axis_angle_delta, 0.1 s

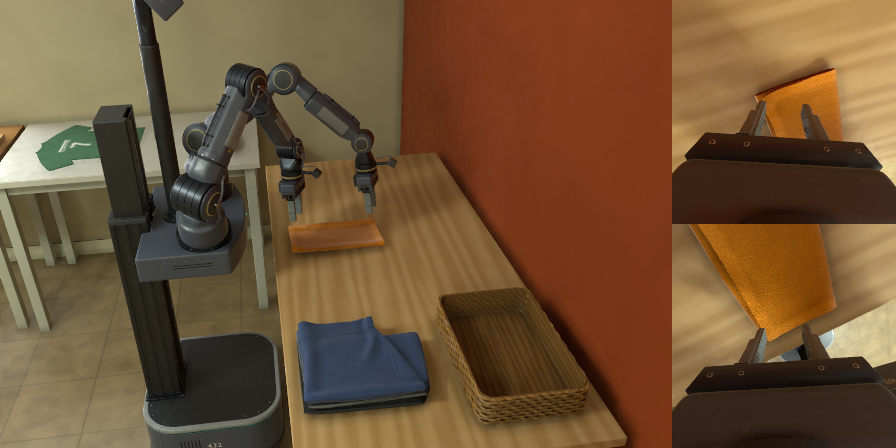R 340 48 89, 3 -13 -99, -36 -93 11, 51. L 590 53 90, 9 -16 -98, -36 -93 11, 50. Base. Camera 256 -1776 1111, 10 86 -50, 99 -13 -3

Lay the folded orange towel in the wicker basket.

right position: 0.2 -0.3 0.0; rotation: -0.04 -0.16 -0.99 9.6
left position: -0.1 -0.2 -0.1; rotation: 0.04 -0.15 -0.99 9.4
base: 0.0 0.0 0.0
